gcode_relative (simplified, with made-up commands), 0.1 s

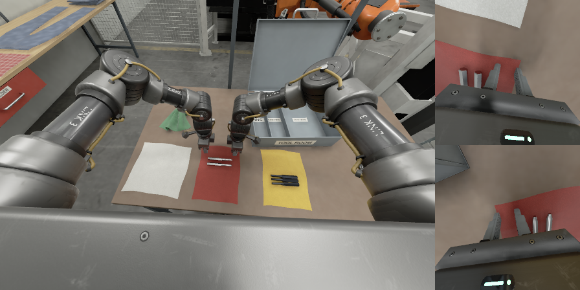R 500 -72 834, 1 1 -100, -100 4 -1, 30. L 510 75 834, 0 0 -100, 100 -4 0, 31. Base. Head 2 58. Camera 119 2 1493, 53 2 -85, 4 -100 0

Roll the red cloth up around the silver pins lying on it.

T2 G91 G1 X0.0 Y0.0 Z0.0 A0.0 B0.0 C0.0 S28.2
